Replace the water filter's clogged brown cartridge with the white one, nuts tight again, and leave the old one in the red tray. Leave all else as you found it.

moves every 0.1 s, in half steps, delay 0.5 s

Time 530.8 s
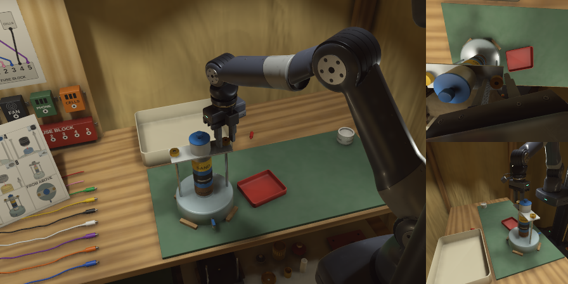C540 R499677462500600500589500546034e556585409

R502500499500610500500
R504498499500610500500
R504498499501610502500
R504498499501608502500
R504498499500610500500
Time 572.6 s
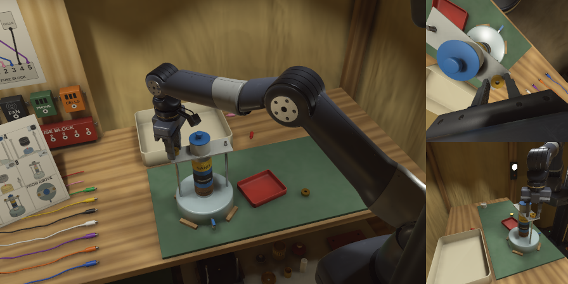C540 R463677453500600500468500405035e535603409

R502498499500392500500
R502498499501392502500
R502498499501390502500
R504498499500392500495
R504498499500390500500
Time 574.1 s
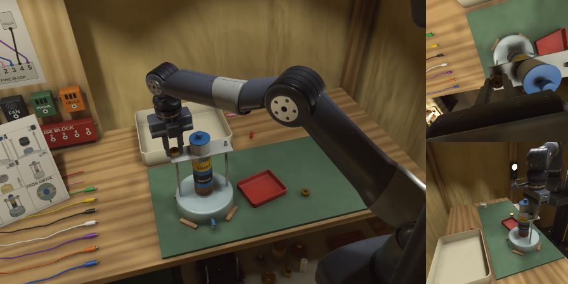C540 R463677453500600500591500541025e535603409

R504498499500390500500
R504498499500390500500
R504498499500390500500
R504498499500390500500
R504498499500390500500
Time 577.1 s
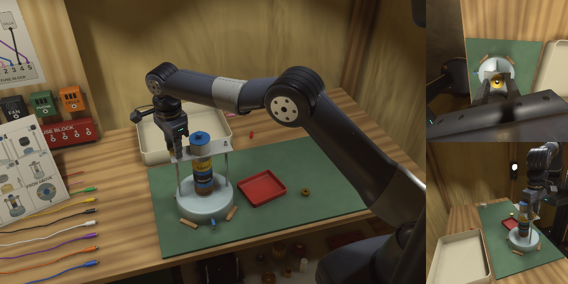C540 R463676453500600500454501589034e535603409

R502498499500608500500
R503498497500608500500
R503498497500608500500
R502498499501608502500
R502498499501608502500
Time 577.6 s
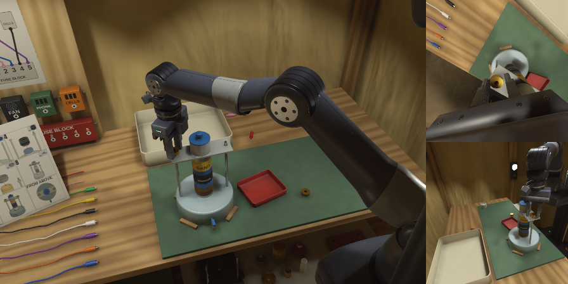C540 R463676453500600499551500586034e535604409

R502498499500608500500
R502498499500608500500
R502498499500608500500
R504496499500608500500
R503498497500608500500
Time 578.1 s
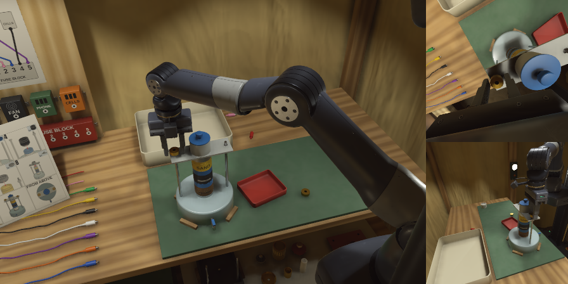C540 R463676453500600500600500501034e535603409

R503498497500608500500
R502498499500608500500
R502498499500600500500
R502498499500562500500
R504498499500522500500
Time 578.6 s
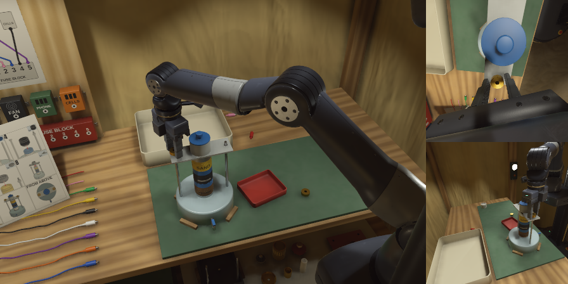C540 R463676453500600500561500421034e535603409

hold
hold
R501498497501454502487
R501498497501408502500
R502496499500392500500
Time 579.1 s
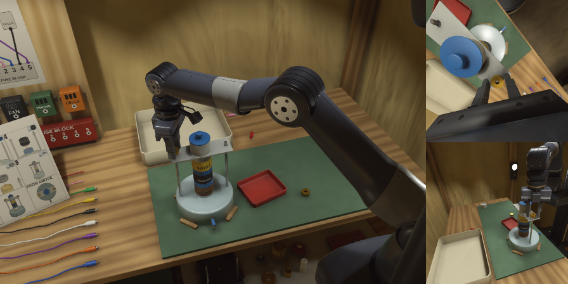C540 R463676453500600500476500403034e535603409

R502498499500392500500
R502498499500392500500
R502498499500392500495
R502498499501392502500
R504498499501392502500
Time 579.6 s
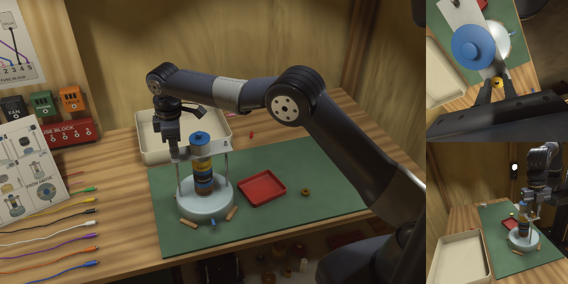C540 R463676453500600500519500402026e535603409

R504498499500392500500
R504498499500394500500
R504498499500394500500
R504498499500392500500
R504498499500390500500
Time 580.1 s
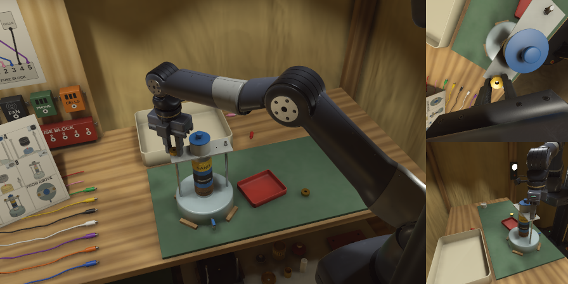C540 R463676453500600500594500466025e535603409

R504498499500394500500
R504498499500394500500
R504498499500392500500
R504496499500392500500
R504496499500392500500
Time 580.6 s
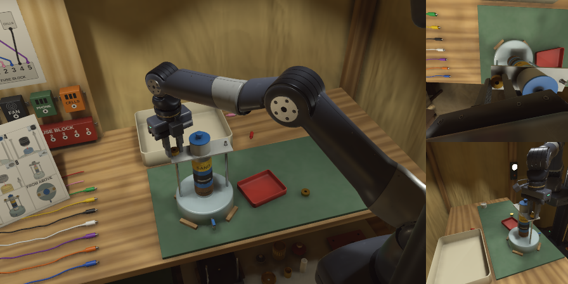C540 R463676453500600500578500563025e535603409

R504496499500390500500
R504496499500392500500
R504496499500392500500
R504496501500392500500
R504496501500392500500
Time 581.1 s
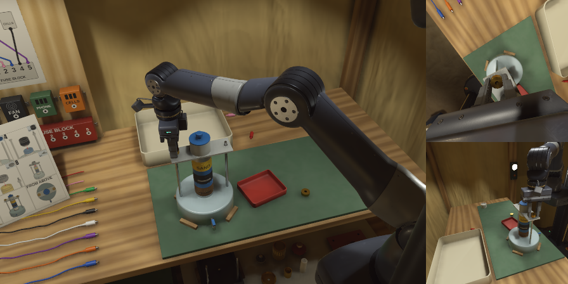C540 R463676453500600500498500600025e535603409

R504496501500392500500
R504496501500392500500
R504496499500392500500
R502498499500392500500
R502498499500400500500
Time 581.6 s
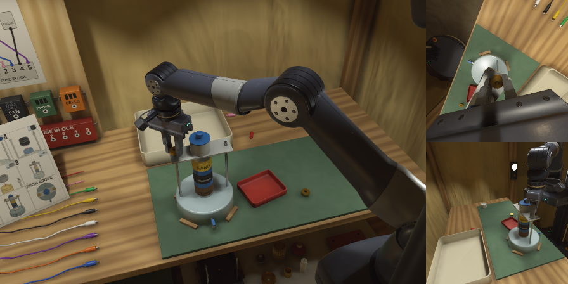C540 R463676452500600500408500540025e535603409

R502496499500438500500
R504494499501478502500
hold
R502496499
hold
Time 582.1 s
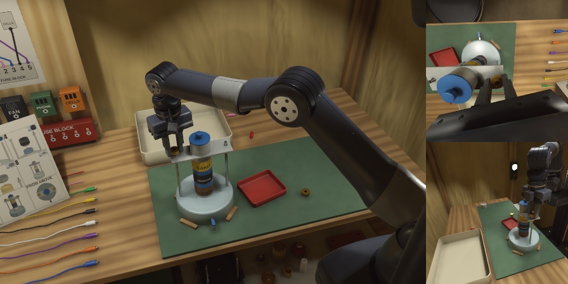C540 R463676453501600500418500443025e535603409

hold
hold
hold
hold
hold
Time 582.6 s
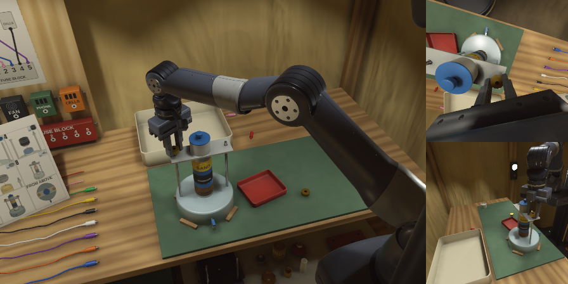C540 R463675453500600500430500429025e535603409

hold
R502476499500508500500
R504454501500516500500
R511444507500526500500
R517444513500534500500
R525450523500536500500
R533460531500536500500
R543474543500538500500
R547482548500538500500
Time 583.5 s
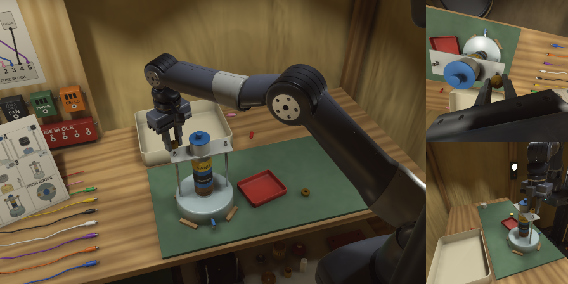C540 R463669453500600500424500435025e535602409

R546492544500536500500
R542500539500536500500
R541508535500536500500
R542514532500536500500
R547520533502538499500
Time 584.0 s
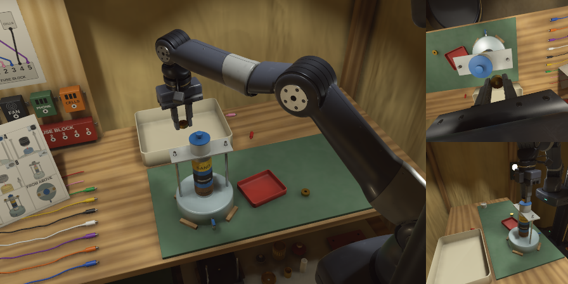C540 R472659462500600500406500466025e540599412

R549524532502538499500
R552530531500536500500
R554538531500536500500
R557546532500536500500
R559550531500536500500
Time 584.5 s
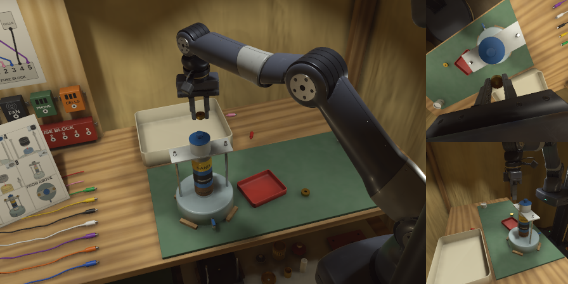C540 R482661472500600499400500497025e546597416

R563556532500538500500
R567562531500538500500
R569568532500536500500
R571572529502534499500
R571574529502534499500
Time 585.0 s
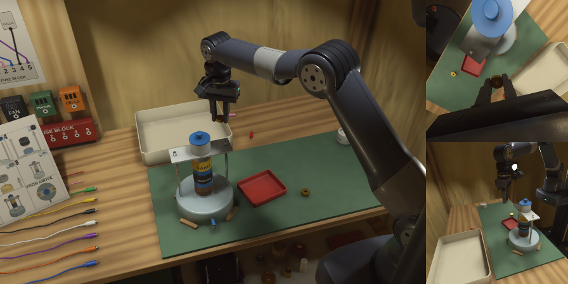C540 R497672482500600500406500535025e552595420

R569576530500532500500
R566576529500534500500
R565574525500536500500
R561572524502536499500
R554568522502536499500
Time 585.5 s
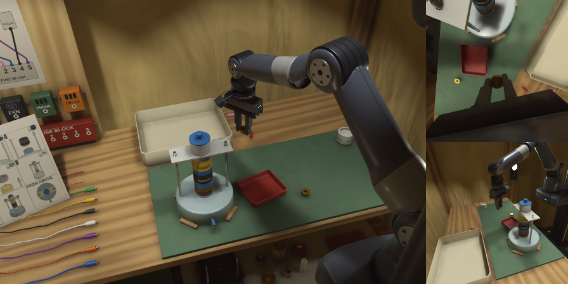C540 R513689491500600500422500562025e558597427

R546562519500536500500
R541556516500536500500
R532548513502536499500
R524544509503538501500
R516538505501538502500
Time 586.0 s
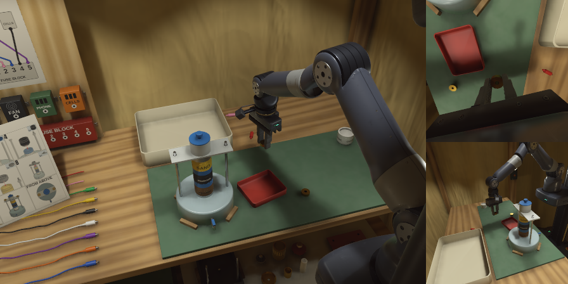C540 R532713500500600500450500586025e564605437

R511530503500534500500
R505516503500520500500
hold
hold
hold
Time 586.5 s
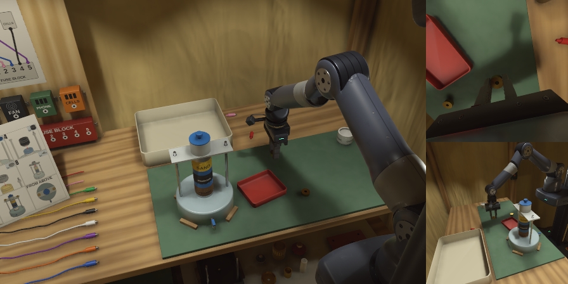C540 R541727503500600500483500599025e567613443

R501508497
R501518497
R502520499
R502514499
R502506499
hold
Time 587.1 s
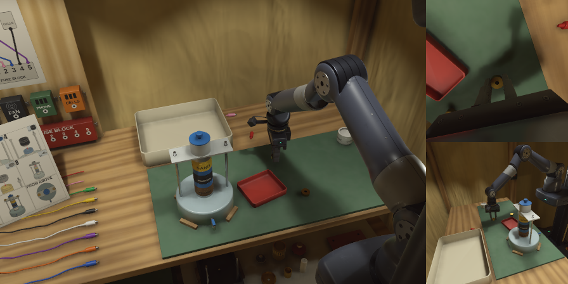C540 R541731504500600500496500600025e567616445

hold
R501498497500500500513
hold
hold
hold
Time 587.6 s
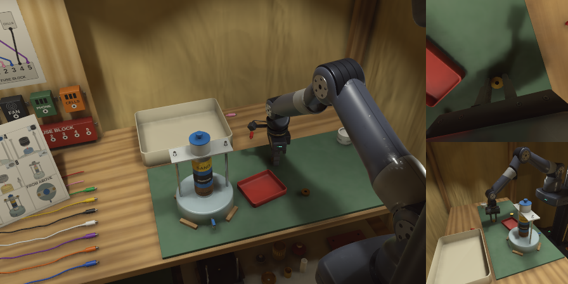C540 R541735504500600500495500600025e567619446

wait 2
R499482498500500500540
R496462495500498500500
R483440487500496500500
R469426476500494500500
R461416471500494500500
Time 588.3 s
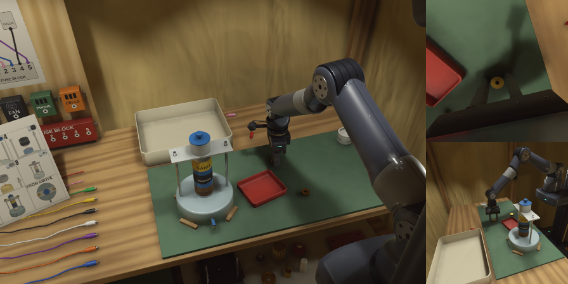C540 R541735504500600500495500600038e567619446

R455414466500494500500
R453414465500494500500
R453416467
R453416467498498501500
R453414465498496501500
